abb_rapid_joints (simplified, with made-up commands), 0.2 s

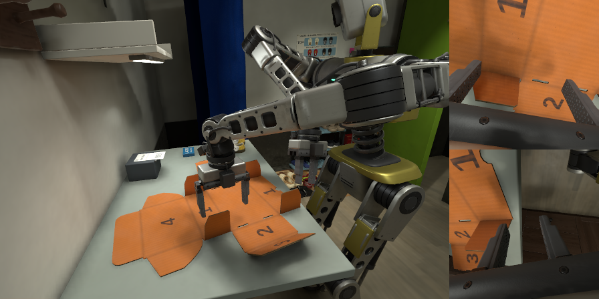R joints 118 -9 -124 125 -114 41 45, 260 77 64, 20 28 -94, -96 -14 -24, 42. L joints 94 23 -109 75 98 -73 -31, 524 119 63, 0 0 -100, -99 -15 0, 110. Torso joints 426. Base. Camera 617 600 412, -20 -91 -36, -97 24 -7
T_ROB_R: MoveAbsJ [117.6,-8.7,-123.8,125.1,-114.5,40.5,44.9], v10, fine, tool0;
T_ROB_R: g_MoveTo 41.6;
T_ROB_L: MoveAbsJ [93.6,22.9,-109.4,75.2,97.9,-73.3,-31.0], v10, fine, tool0;
T_ROB_L: g_MoveTo 109.6;
Set_torso [425.9];
Set_base [0.0,0.0,0.0];

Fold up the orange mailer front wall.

T_ROB_R: MoveAbsJ [109.8,-12.1,-122.4,120.7,-119.4,46.3,50.3], v200, fine, tool0;
T_ROB_L: MoveAbsJ [90.7,22.3,-110.4,74.1,96.1,-70.6,-30.6], v150, fine, tool0;
Set_base [-0.1,0.1,0.0];
